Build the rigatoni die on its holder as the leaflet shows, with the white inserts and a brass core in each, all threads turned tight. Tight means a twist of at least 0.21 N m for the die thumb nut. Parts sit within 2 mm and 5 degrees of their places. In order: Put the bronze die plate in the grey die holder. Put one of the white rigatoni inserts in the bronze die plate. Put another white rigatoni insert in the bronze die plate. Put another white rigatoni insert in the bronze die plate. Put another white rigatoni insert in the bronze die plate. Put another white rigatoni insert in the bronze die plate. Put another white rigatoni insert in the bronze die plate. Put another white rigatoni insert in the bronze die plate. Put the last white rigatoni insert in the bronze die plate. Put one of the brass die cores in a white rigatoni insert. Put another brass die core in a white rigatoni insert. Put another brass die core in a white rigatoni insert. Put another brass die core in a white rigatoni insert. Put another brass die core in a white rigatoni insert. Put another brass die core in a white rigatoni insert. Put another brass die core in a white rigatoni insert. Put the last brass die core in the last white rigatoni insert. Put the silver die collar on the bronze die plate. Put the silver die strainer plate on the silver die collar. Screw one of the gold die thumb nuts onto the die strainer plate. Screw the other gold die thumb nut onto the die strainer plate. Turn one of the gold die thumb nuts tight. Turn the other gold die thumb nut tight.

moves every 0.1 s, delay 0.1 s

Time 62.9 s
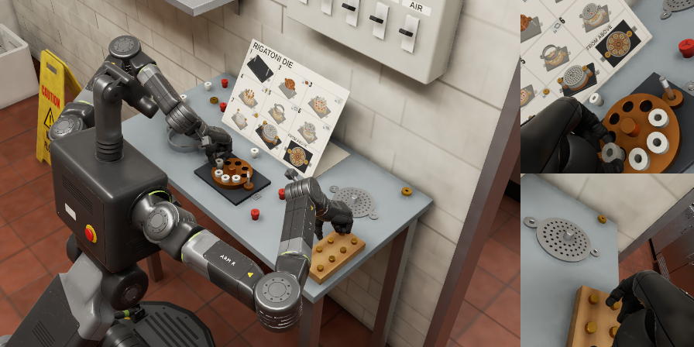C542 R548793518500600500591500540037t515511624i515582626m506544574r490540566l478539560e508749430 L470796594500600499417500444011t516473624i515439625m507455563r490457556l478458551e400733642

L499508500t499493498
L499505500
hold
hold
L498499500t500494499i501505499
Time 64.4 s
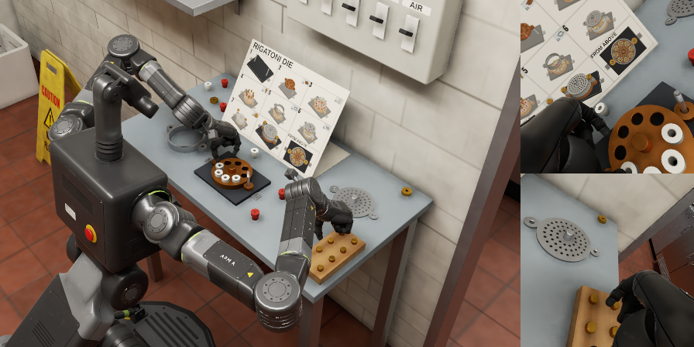C542 R548793518500600501591500540037t515511624i515582626m506544574r490540566l478539560e508749430 L476792599500600500415500448034t515487624i515421626m507456568r490458560l479460554e399732642

L527493524500514500500t500505500r500502504l500500503
L527494524500514499500i500498500m500500502r500501505l500500503
L525496522500513499500r500500502e502504500
L522498519500509499500m500500501r500500502e505503499
L518500516501505499500e507502498
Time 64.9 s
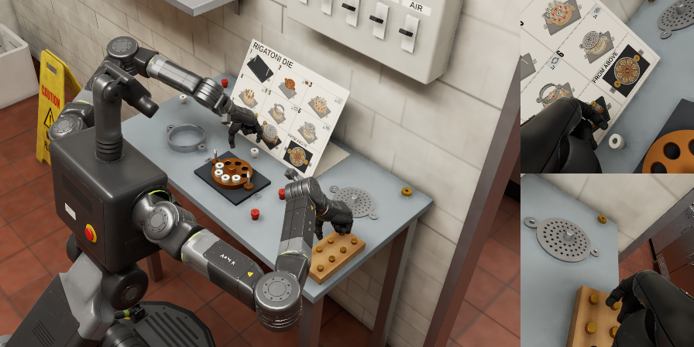C542 R548793518500600500591500540037t515511624i515582626m506544574r490540566l478539560e508749430 L491790612500600500405500469046t515495625i515412626m507457574r490460565l478461559e399734643

L512505511
L507508507
L503507504500500500500
hold
hold
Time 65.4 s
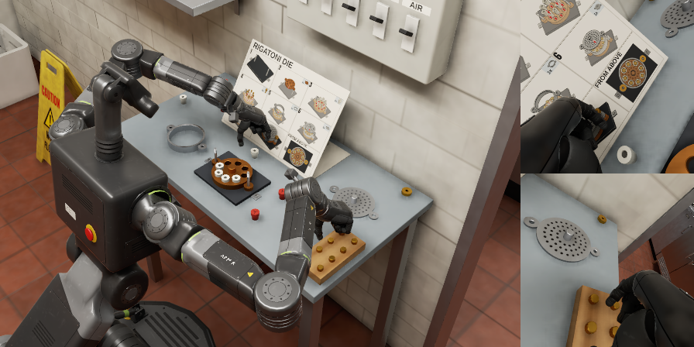C542 R548793518500600500591500540037t515511624i515582626m506544574r490540566l478539560e508749430 L496793615500600501404500471046t515495625i515412626m507457574r490460566l478461559e401736642

hold
hold
L499507500t500498500i500501500
L500514501499500499500t500492500i500507500
L500519500t500489500i500511500
L499518501t500489500i500511500
